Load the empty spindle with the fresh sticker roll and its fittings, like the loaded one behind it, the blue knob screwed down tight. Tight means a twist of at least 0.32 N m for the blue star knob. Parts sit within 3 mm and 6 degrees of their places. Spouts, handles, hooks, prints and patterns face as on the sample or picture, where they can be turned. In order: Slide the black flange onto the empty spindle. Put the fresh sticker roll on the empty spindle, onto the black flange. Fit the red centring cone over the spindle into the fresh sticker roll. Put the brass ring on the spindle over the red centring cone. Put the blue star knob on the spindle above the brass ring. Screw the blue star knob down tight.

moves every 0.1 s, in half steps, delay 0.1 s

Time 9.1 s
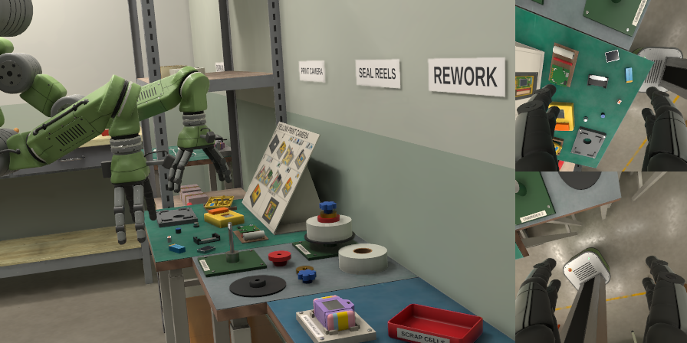C511 R435578559503600502502502400126t518426647i518574647m482574647r482426647e362539576 L456578661500600499415500447126t518574647i518426647m482426647r482574647e380528659

R498498501 L496498501
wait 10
Re502514499
Re506520498 Le502498499
hold
hold
hold
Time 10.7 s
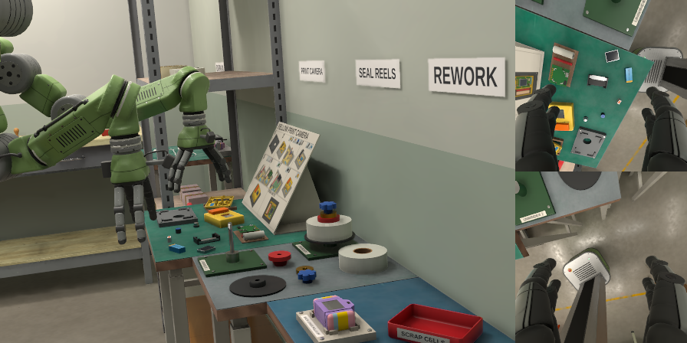C511 R435578559503600502502502400126t518426647i518574647m482574647r482426647e363542576 L456578661500600499415500447126t518574647i518426647m482426647r482574647e380528659

B500499500
B501491500
B503479500
B506466500
B507457500
B508450500
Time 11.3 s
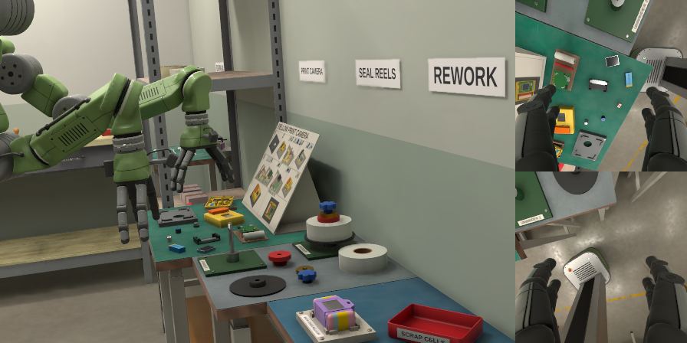C511 R440577553504600502502502400126t518426647i518574647m482574647r482426647e371542566 L461578655501600499415500447126t518574647i518426647m482426647r482574647e388528650

R504504492 B508446500
B508447500
L494498502 B507453500
B506462500
B504473500
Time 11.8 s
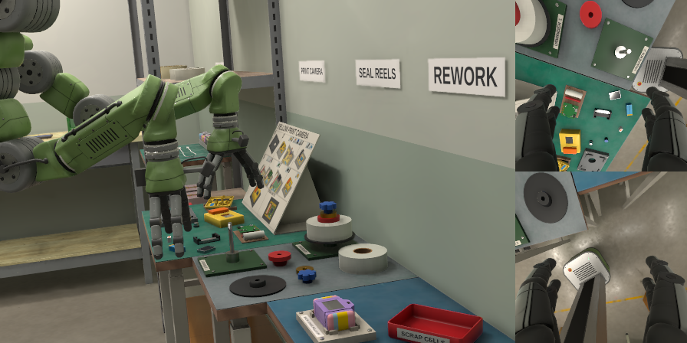C511 R458579532503600503502503400126t518426647i518574647m482574647r482426647e385542550 L479578634500600500415500447126t518574647i518426647m482426647r482574647e402528633

B502485500
hold
hold
hold
hold
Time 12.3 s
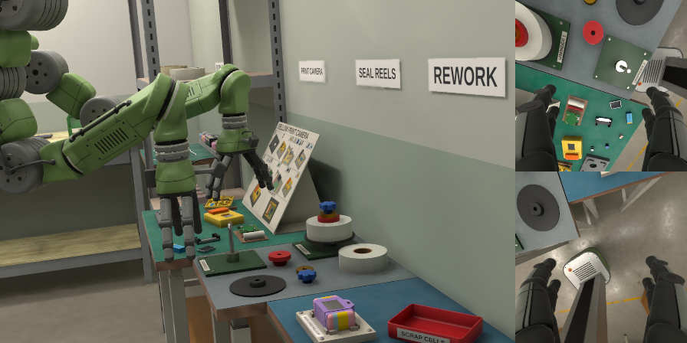C511 R462578528503600502502502400126t518426647i518574647m482574647r482426647e389541544 L483578629500600499415500447126t518574647i518426647m482426647r482574647e406528628

hold
R504502499 L501500497
R509510514500498500500t500506500i500494500m500494500r500506500 L497500514500496500500
R516518532500496500500t500512500i500489500m500489500r500511500e508504493 L492498535500492500500
R528530553498494501500t500511500i500489500m500489500r500511500e515500490 L486498561500488500500
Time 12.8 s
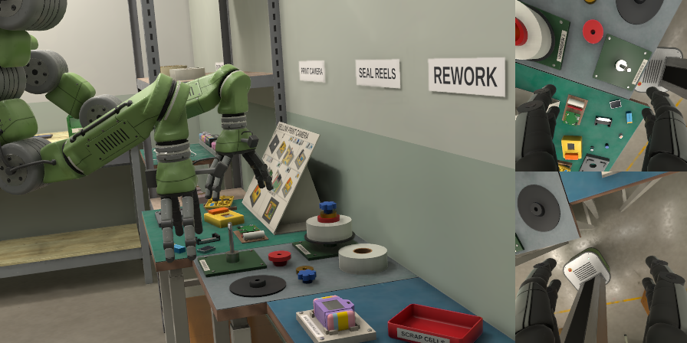C511 R463579528503600502502502400126t518428647i518572647m482572647r482428647e390542544 L483578630500600499416500446126t518574647i518426647m482426647r482574647e407528628

R539540571498492501500t500509499i500490499m500490499r500510499e526498488 L483498581500484500500
R548546578500492500500t500506500i500489500m500489500r500511500e537508490 L482500590500480500500
R552548581500492500500t500505500i500489500m500489500r500511500 L483498592500480500500
R551550579500492500500t500505500i500488500m500488500r500512500 L484498589500482500500
R551550579500490500500t500507500i500489497m500489497r500511497 L486498582502482499500
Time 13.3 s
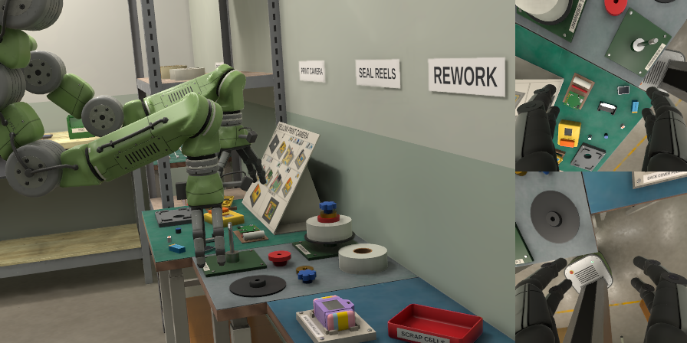C511 R473590545501600501508501400094t518443647i518553647m482553647r482447647e397543541 L480578649500600499424500435126t518574647i518426647m482426647r482574647e405529636

R551550579502490499500t500508500i500489492m500489492r500511492 L488498564502486499500
R552548581502492499500t500508500i500487486m500487486r500513486 L489498545500490500500
R548548578502492499500t500509497i500488487m500488487r500512487 L492498524
R544548571499492498500t500509493i500489492m500489492r500511492
R532544552501492497500t500509490i500490497m500490497r500510497
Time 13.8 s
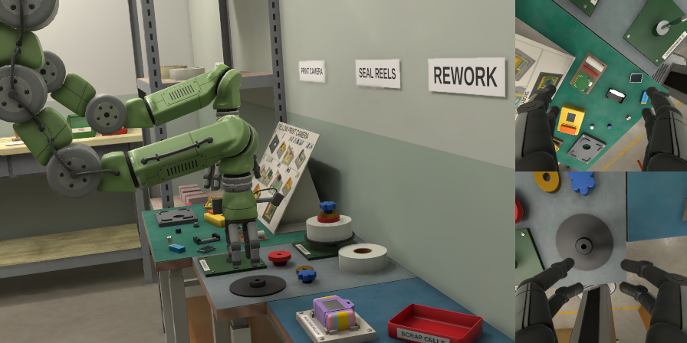C511 R487603566499600500516500401061t518456646i518532634m482532634r482468634e413546545 L478578664500600499432500427126t518574647i518426647m482426647r482574647e404528643

R521534533t500511487i500494499m500494499r500506499
R507520514502498499500t500510491i500495500m500495500r500505500
Rt500508495i500497500m500497500r500503500
Rt500506499
Rt500505500
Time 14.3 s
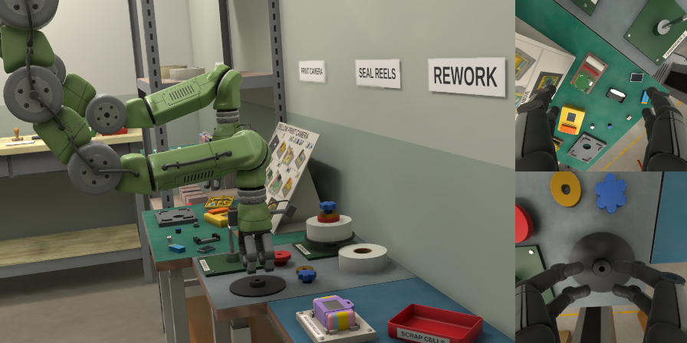C511 R492611574499600500520500402035t518472631i518522631m482522631r482478631e419546548 L478578664500600499432500427126t518574647i518426647m482426647r482574647e404528643

Rt500505500
Rt500505498i500496498m500496498r500504498
Rt500502500i500500499m500500499r500500499
Ri500501500m500501500r500499500
L496496500
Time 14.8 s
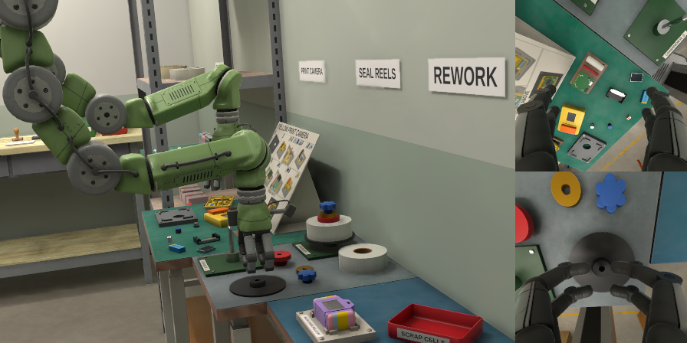C511 R492611574500600500520500402025t518479630i518520630m482520630r482480630e419546548 L478578664500600499432500427126t518574647i518426647m482426647r482574647e404528643

R496496500 L494496500
hold
hold
hold
R500510500
R499520498
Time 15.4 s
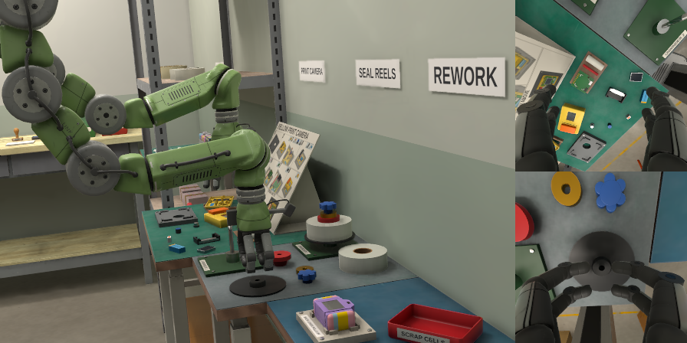C511 R492610574500600500520500402027t518479631i518522630m482522630r482478630e419546548 L477578664500600499432500427126t518574647i518426647m482426647r482574647e404528643

R499526498
R497526499
R497524499
R497520499
R498512501
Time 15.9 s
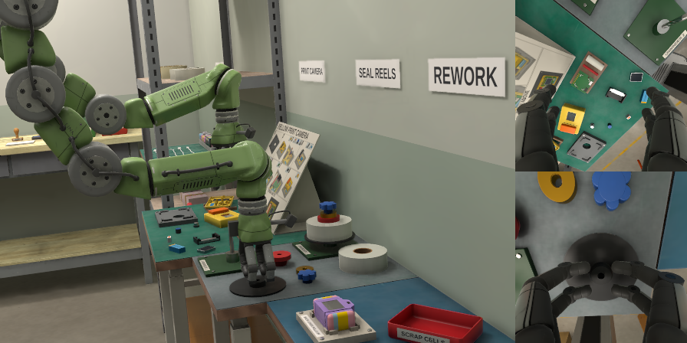C511 R492617573499600500520500402027t518479631i518522630m482522630r482478630e419546548 L477578664500600499432500427126t518574647i518426647m482426647r482574647e404528643

hold
hold
hold
Rt500505499i500495500m500495500r500505500
hold
Rt500504500
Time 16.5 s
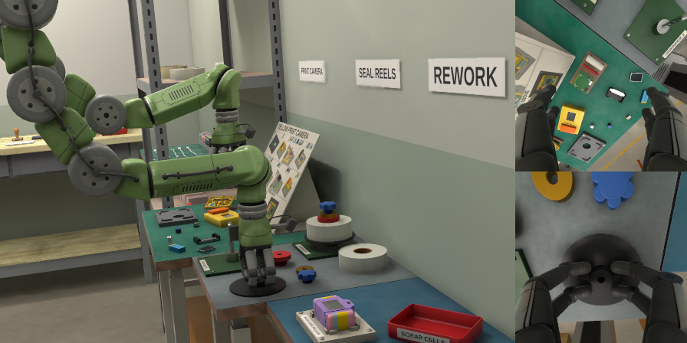C511 R492618573500600500520500402020t518483630i518518630m482518630r482482630e419546548 L477578664500600499432500427126t518574647i518426647m482426647r482574647e404528643

Rt500503500i500495500m500495500r500505500
hold
Rt500503500i500495500m500495500r500499500
Rt500503500i500500501m500500499r500499500
Rt500504500
Ri500501500
Rt500500499i500498499r500501499
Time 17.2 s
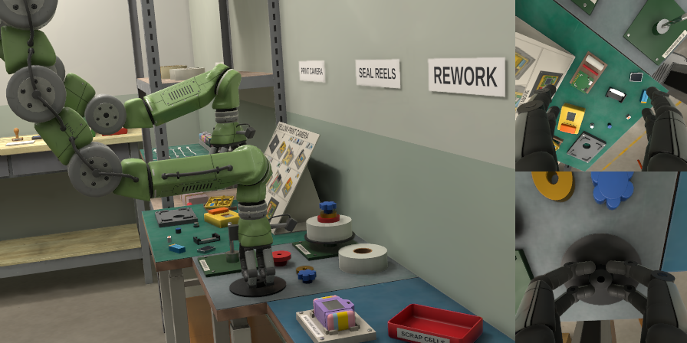C511 R492618573500600500520501402012t518486631i518515631m482517631r482483631e419546548 L477578664500600499432500427126t518574647i518426647m482426647r482574647e404528643

Rt500502498i500494497m500494498r500505498
Rt500505496i500490494m500490495r500509495
Rt500507495i500487493m500487494r500512494
Rt500506496i500489494m500489495r500510495
Rt500505497i500491495m500491496r500508496
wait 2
R498478501
R496454506500498500500
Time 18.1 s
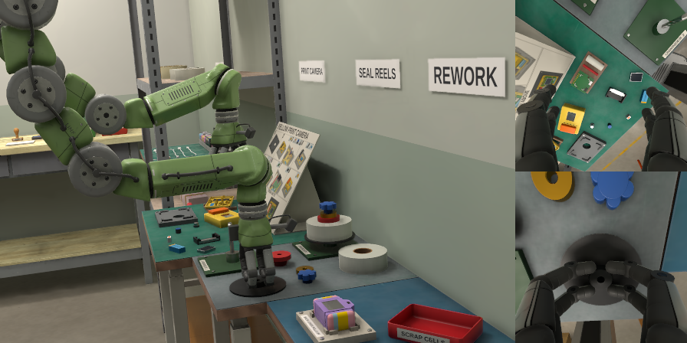C511 R492618573499600500520500402011t519486631i518514631m482516630r482483630e419546548 L477578664500600499432500427126t518574647i518426647m482426647r482574647e404528643

R490428525499496498500r500509496
R483416545500496500500
R475416565500496500500t500506496i500490494m500490495r500510495
R469424578500496500500t500507496i500489494m500489494r500511494
R466432587500496500500i500488494m500488494r500512494
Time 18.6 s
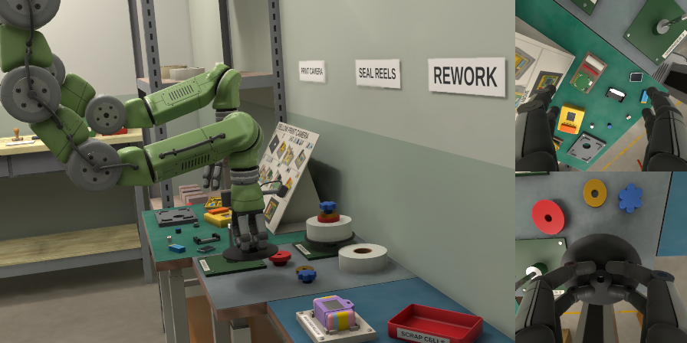C511 R487598586501600500523500403011t519486631i518514631m482516630r482484630e418544551 L477578664500600499432500427126t518574647i518426647m482426647r482574647e404528643

R465438590501496502500
R464442592501496502500
R463450591501496502500
R468472580500496500500
R474498563
